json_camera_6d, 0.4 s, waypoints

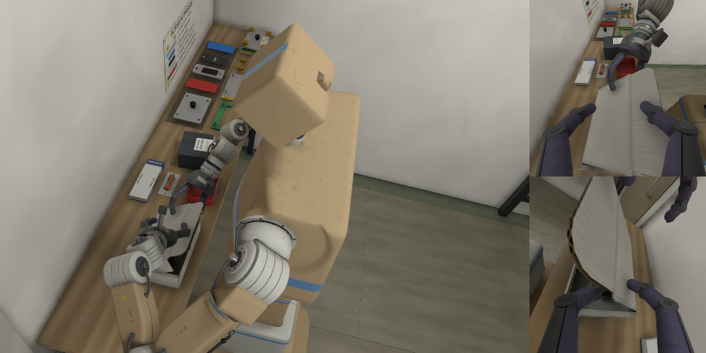R -257 114 1350, -57 82 -4, -76 -54 -36, 23, tips 0 -19 146, 0 20 146. L -264 129 1224, 1 -20 98, 99 17 2, 64, tips 0 41 146, 0 -40 146. Base. Camera 1242, 13 -64 -76
{"right": {"position": [-0.257, 0.114, 1.350], "rotation": [0.320, 0.175, -0.931, -0.758, -0.543, -0.363], "gripper": 0.023, "thumb": [0.000, -0.019, 0.146], "index": [0.000, 0.020, 0.146]}, "left": {"position": [-0.264, 0.129, 1.224], "rotation": [0.170, -0.966, -0.194, 0.985, 0.169, 0.024], "gripper": 0.064, "thumb": [0.000, 0.041, 0.146], "index": [0.000, -0.040, 0.146]}, "base": [0.000, 0.000, 0.000]}

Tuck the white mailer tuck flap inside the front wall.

{"right": {"position": [-0.258, 0.114, 1.351], "rotation": [0.319, 0.174, -0.932, -0.759, -0.542, -0.361], "gripper": 0.024, "thumb": [0.000, -0.021, 0.145], "index": [0.000, 0.021, 0.146]}, "left": {"position": [-0.243, 0.106, 1.265], "rotation": [0.170, -0.966, -0.194, 0.985, 0.168, 0.026], "gripper": 0.065, "thumb": [0.000, 0.041, 0.146], "index": [0.000, -0.041, 0.146]}, "base": [0.000, 0.000, 0.000]}
